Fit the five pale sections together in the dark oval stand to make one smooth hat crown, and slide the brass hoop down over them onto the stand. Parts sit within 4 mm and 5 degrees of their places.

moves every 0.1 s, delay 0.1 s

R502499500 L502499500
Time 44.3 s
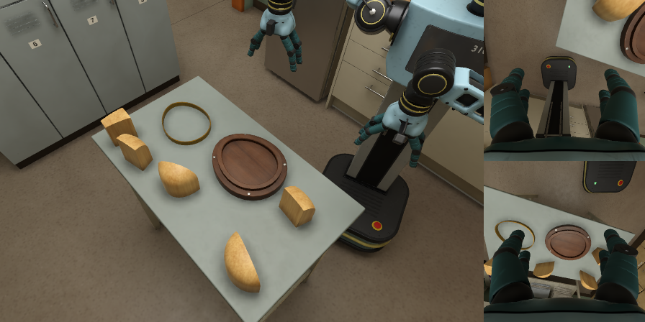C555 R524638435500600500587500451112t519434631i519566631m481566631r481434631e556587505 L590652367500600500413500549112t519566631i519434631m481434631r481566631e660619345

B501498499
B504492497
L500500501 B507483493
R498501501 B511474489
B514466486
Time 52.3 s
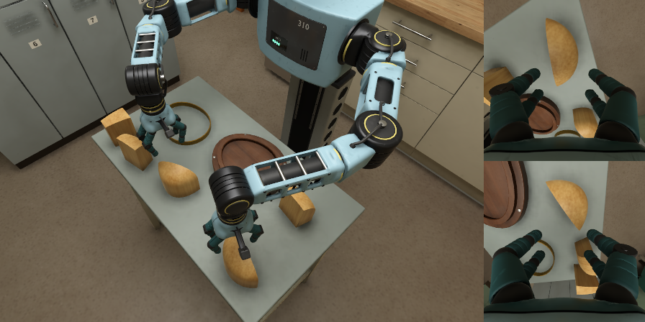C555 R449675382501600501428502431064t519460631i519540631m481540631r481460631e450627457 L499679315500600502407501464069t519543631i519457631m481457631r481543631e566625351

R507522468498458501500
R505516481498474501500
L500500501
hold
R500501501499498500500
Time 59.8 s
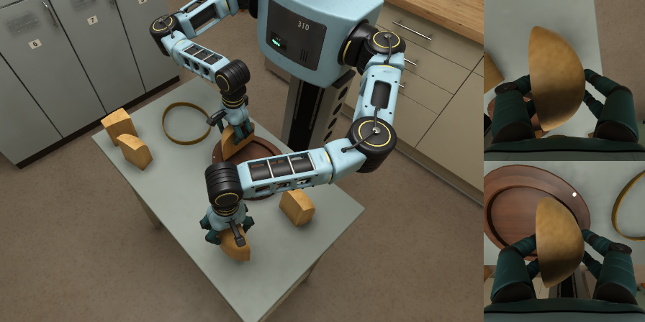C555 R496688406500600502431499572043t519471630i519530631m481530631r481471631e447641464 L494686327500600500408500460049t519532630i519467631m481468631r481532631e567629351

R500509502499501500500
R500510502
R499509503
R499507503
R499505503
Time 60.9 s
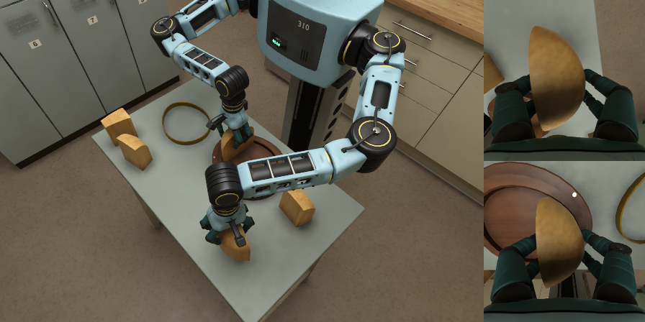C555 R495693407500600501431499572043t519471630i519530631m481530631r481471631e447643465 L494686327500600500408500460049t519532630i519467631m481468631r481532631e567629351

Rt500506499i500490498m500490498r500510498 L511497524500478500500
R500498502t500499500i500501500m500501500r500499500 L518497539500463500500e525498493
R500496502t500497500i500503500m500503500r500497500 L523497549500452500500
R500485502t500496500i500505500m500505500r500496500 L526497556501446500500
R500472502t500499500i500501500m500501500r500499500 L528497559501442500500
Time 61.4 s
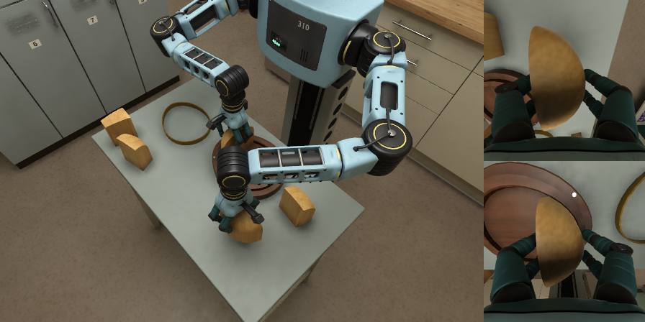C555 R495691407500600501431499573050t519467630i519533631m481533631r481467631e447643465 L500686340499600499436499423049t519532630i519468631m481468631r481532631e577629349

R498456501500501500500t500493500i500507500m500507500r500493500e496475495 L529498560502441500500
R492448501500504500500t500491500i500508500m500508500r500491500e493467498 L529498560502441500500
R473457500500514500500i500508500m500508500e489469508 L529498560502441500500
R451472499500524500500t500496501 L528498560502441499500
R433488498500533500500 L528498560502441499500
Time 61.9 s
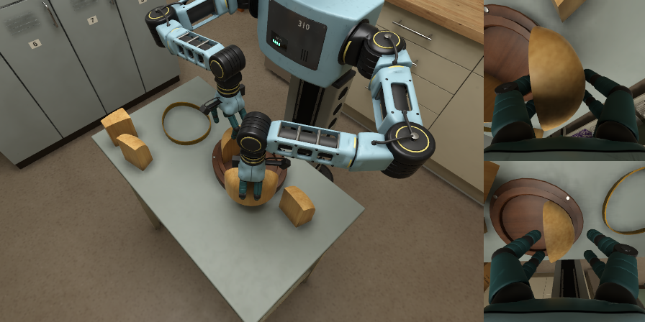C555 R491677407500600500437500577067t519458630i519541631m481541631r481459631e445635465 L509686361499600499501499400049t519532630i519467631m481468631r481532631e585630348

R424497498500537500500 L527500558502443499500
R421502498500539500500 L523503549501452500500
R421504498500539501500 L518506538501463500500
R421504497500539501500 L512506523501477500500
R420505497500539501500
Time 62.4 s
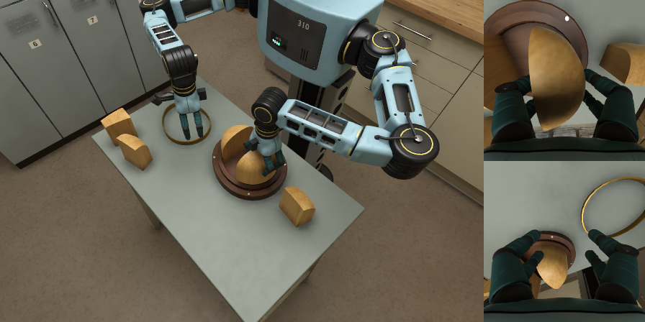C555 R462676405501600501481499598068t519458631i519542631m481542631r481458631e439632476 L518687380499600499563500422049t519532630i519467631m481468631r481532631e588632348

R420505497499540501500 L503501506
R420505498499540501500
R421505498499539501500
R425505498500538502500
R439509498500531502500
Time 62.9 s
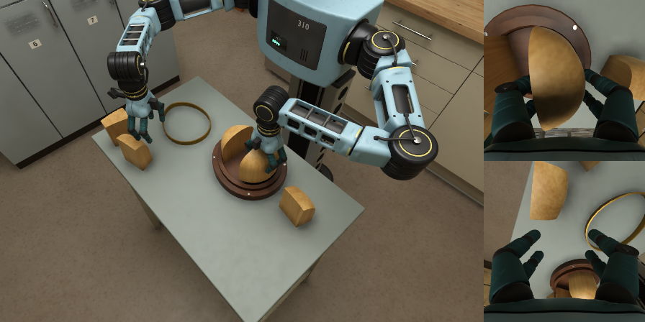C555 R431678403502600500533499594068t519458631i519542631m481542631r481458631e438631479 L519688382499600500568501426049t519532630i519467631m481468631r481532631e588633348

R456513499500523502500
R475512500
hold
R496503501
hold
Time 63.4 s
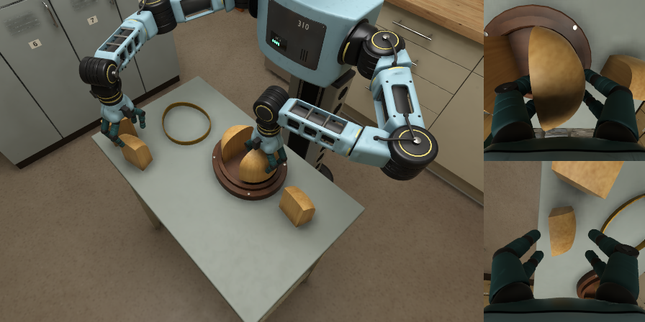C555 R417681402501600500555499583068t519458631i519542631m481542631r481458631e440631475 L519688382499600500568501426049t519532630i519467631m481468631r481532631e588633348

hold
hold
hold
hold
R502500500 L501499500
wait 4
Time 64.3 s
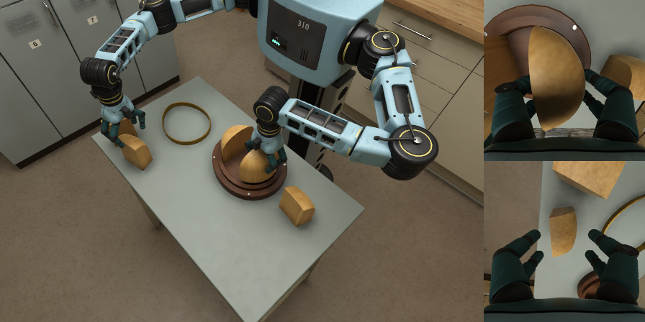C555 R417682402500600500556500583068t519458631i519542631m481542631r481458631e440631475 L519688382499600500568501426049t519532630i519467631m481468631r481532631e588633348

R501507501 L499501501500499500500
R501517501 L498505501
R501529501 L499508501
R500536501 L500510501
R501536501 L501508500
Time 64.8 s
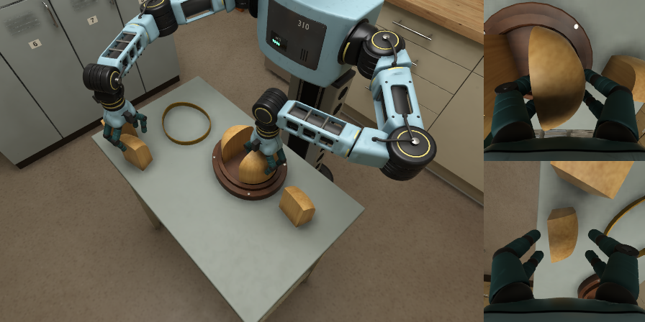C555 R417687402500600501556499583068t519458631i519542631m481542631r481458631e440633475 L518690382499600500568501427049t519532630i519467631m481468631r481532631e588633349

R501532501t500505500i500494500m500494500r500507500 L502507499
R501522501t500512500i500488500m500488500r500513500 L502504499
R501514501i500488500m500488500 L502503500
Rt500502500i500496500m500496500r500504500
Rt500511497i500482496m500482496r500518496 L501500500
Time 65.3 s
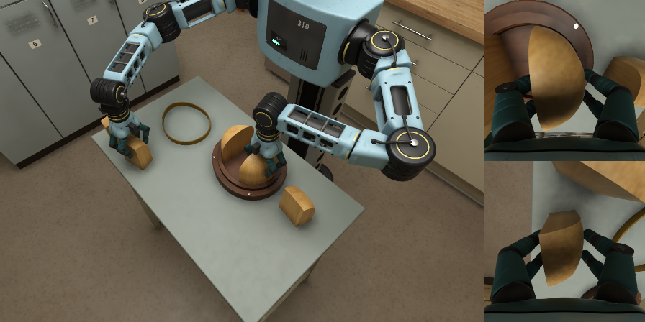C555 R417698402500600500556500583051t519467631i519534631m481533631r481467631e441638474 L519693381499600500568501427049t519532630i519467631m481468631r481532631e588635349

Rt500522494i500466489m500466489r500534489
Rt500529490i500457482m500457482r500543482
Rt500527491i500459483m500459483r500541483
R501498501t500525492i500460484m500461484r500539484
R501489501t500524493i500462485m500463485r500538485
R501476501t500523493i500463486m500464486r500537486
R501459501i500464486r500536486
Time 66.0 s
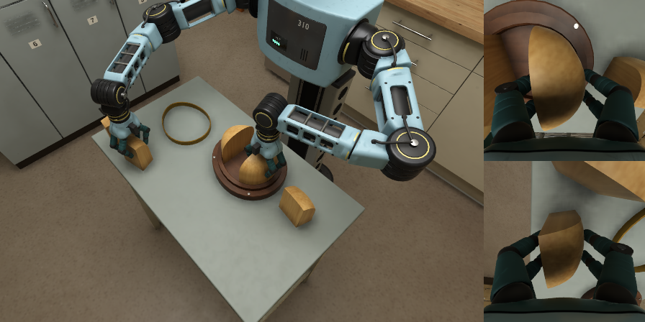C555 R417698402500600501555499583047t519469630i519532631m481531631r481469631e441638474 L519693381499600500568501427049t519532630i519467631m481468631r481532631e588635349

R501447501t500522494i500464487m500465487r500535487
R501438501
R501436500
R501442500
R502452500
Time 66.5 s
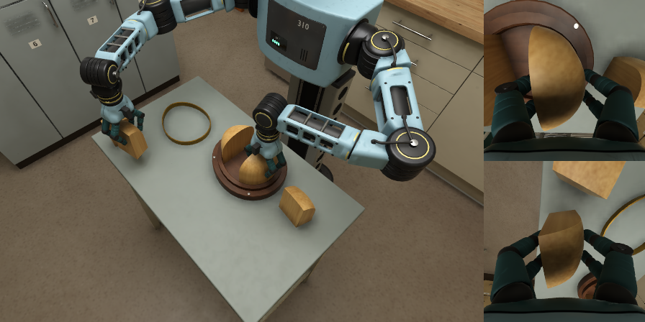C555 R416679402500600500556500583047t519469630i519532631m481531631r481469631e440630475 L519693381499600500568501427049t519532630i519467631m481468631r481532631e588635349

R502468501
R501482501t500521494i500465488m500466488
Rr500534488
hold
hold
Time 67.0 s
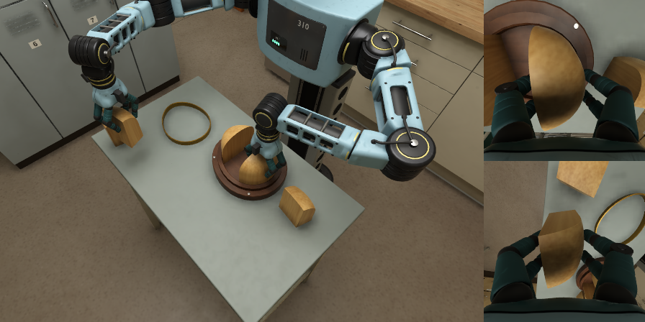C555 R417667402500600500556500583047t519469630i519532631m481531631r481469631e440625474 L519693381499600501568501427049t519532630i519467631m481468631r481532631e588635349

R502498501
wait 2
R512497499500490500500 Lt500482496i500530491m500530491r500471491
R524496496500478501500 Lt500494499i500511498m500510498r500490498
R539495493501464501500 L501498500t500501500i500499500m500499500r500501500
R549494491501454501500 L501496500t500503500i500497500m500497500r500503500
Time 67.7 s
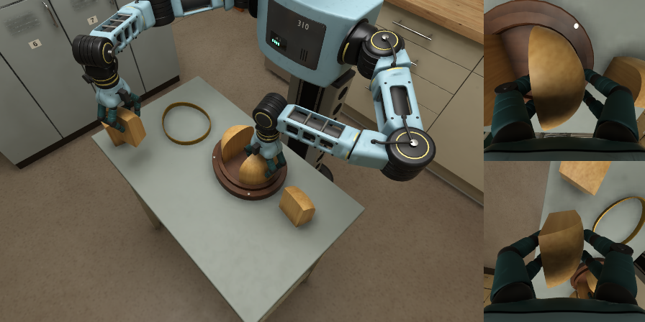C555 R420666401500600500545500589047t519469630i519532631m481531631r481469631e440625474 L519693381499600500568501427050t519533630i519467631m481467631r481533631e588635349

R555493489502447500500 L501486500t500505500i500496500m500496500r500505500
R558493489502444500500 L502473500t500501500i500501500m500501500r500501500
R560492489503443500500 L503458500499502499500t500507500i500494500m500494500r500507500e499481497
R561492489503443500500e508489483 L505449497499507499500e497484499
R560492489503443500500e509487481 L511457489499522499500t500505500i500493500m500493500r500506500e511480498
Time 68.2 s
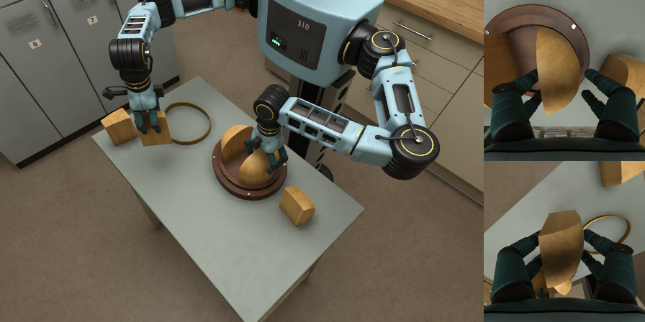C555 R441664397498600502476497597047t519469630i519532631m481531631r481469631e441625471 L519684381499600500568500426061t519539630i519462631m481462631r481538631e588632348

R560493489503443499500e511487479 L519472480500537499500t500502501i500497500m500497500
R560493488503443499500e513482478 L526488472500550499500
R560493488504443499500 L529498469500555499500
R559492489504443499500 L529502468500557500500
R559492489504443499500e521487471 L529504468500558500500
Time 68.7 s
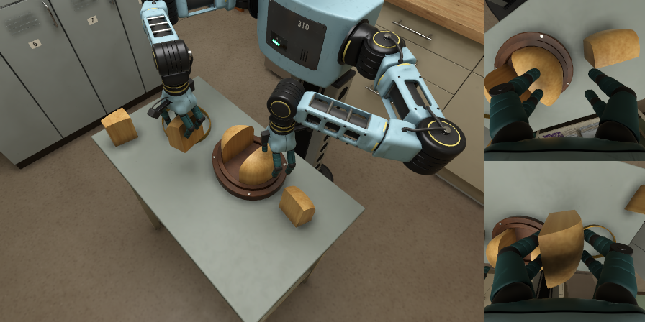C555 R467662392495600504411494546047t519469630i519532631m481531631r481469631e446618461 L528676371500600500513500401069t519542631i519457631m481458631r481542631e601627349

R559492489504443498500e523485472 L529505468499558500500
R559493489504443498500e525486472 L529505468499558499500
R559494490505443497500 L529506469499558499500
R556496490505445498500 L528506470499556499500
R548500492504453498500 L523510475499547500500
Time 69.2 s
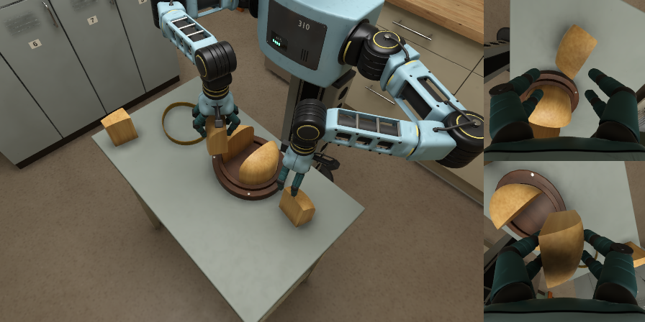C555 R487660387494600506403495478047t519469630i519532631m481531631r481469631e454614453 L538678359500600501446501416069t519542631i519457631m481458631r481542631e613626353

R537503494503464498500 L518513481499536500500
R523504498502478498500 L511511489499522500500
R511502500 L505506495499512500500
R504500501500496499500 L502502499
hold
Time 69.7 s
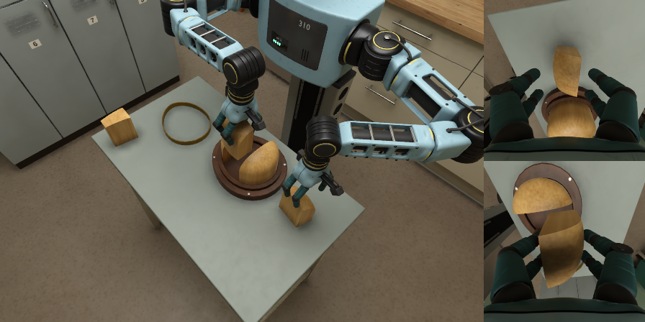C555 R499661385493599507419499441047t519469630i519532631m481531631r481469631e462614446 L544682353500600500417500444069t519542631i519457631m481458631r481542631e620626356

hold
hold
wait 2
R499499502 L499499502
R499499503
hold
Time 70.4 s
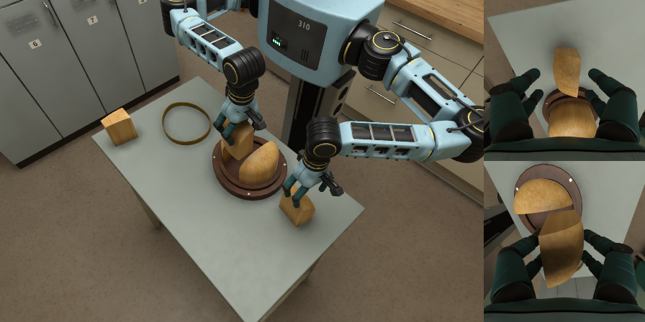C555 R499661385493600507419499441047t519469630i519532631m481531631r481469631e462614446 L544682353500600500417500444069t519542631i519457631m481458631r481542631e620626356

R499499502
hold
L500499502
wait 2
R501503502 L499507502
R502506501499499501500 L498516502
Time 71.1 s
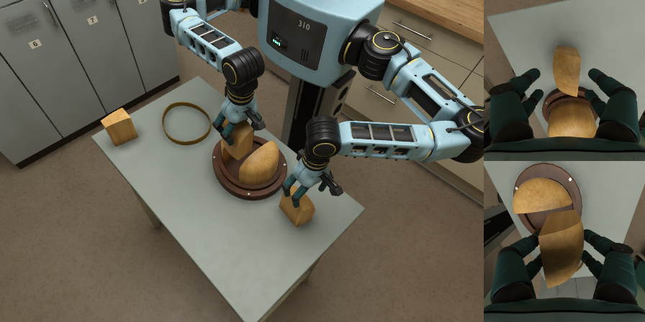C555 R499661385493600507419499441047t519469630i519532631m481531631r481469631e461614446 L544682353500600500417500444069t519542631i519457631m481458631r481542631e620626356

R502508501 L498528502
R502506500 L498535502
R502504500499500500500 L499536502
R502502500499500499500 L500532502t500494500i500507500m500506500r500493500
R500502502498500498500 L500523502t500488500i500513500m500512500r500487500
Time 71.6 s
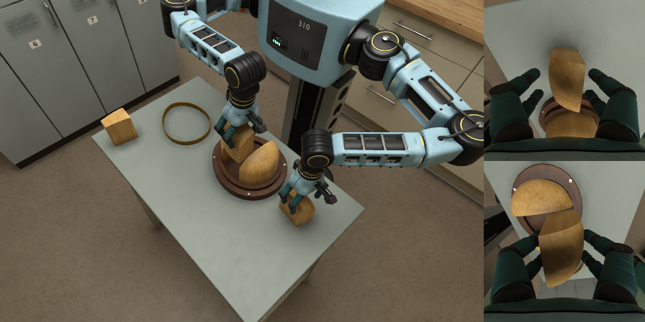C555 R500664385493600506419498441047t519469630i519532631m481531631r481469631e462615445 L543693353500600500417500444069t519542631i519457631m481458631r481542631e619629356

R499504503496500497500 L500514502t500488500m500512500
R498507504495500496500 Lt500497500i500505500m500505500r500495500
R497510505495500496500 Lt500489498i500518497m500518497r500482497
R498513505496500496500 Lt500478494i500534489m500533489r500466489
R498516504 Lt500471490i500543482m500541483r500457482
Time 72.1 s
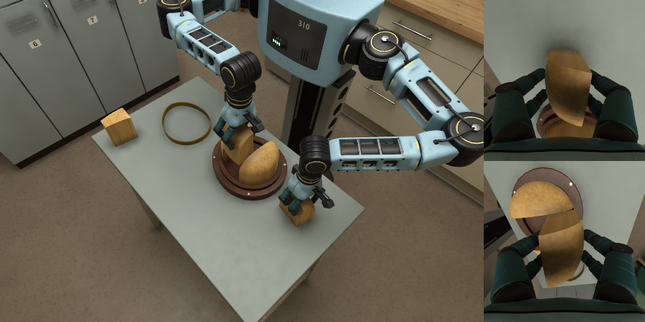C555 R499666386497600501419498441047t519469630i519532631m481531631r481469631e459617448 L543698353500600500417500444049t519532631i519467631m481468631r481532631e618630355

R498523503 Lt500473491i500541483m500539484r500459483
R498531503 L501498501t500475492i500539484m500537485r500462484
R499537502 L501489501t500477493i500537486m500536487r500464486
R499541502 L501476501t500478493i500536486m500534487r500465486
R500539502 L500459501t500479494i500535487m500533488r500466487
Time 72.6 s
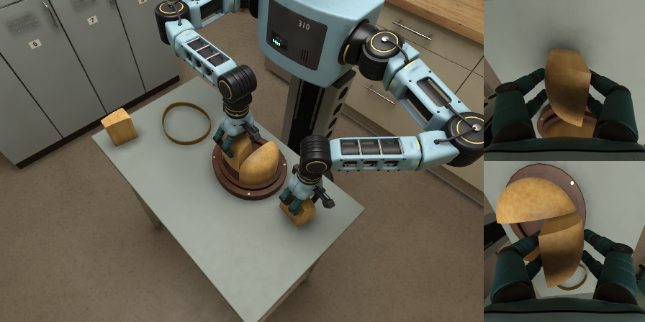C555 R498678386498600500419499441047t519469630i519532631m481531631r481469631e456622449 L543697353500600500417500444047t519531630i519468631m481469631r481531631e619630356

R500535502 L500446502i500535488
R500526503 L500439502r500467488
R500517502t500520495i500465487m500466487r500535487 L500437502
R500509502 L500443502m500532489
Re500502500 L500452502e495488497
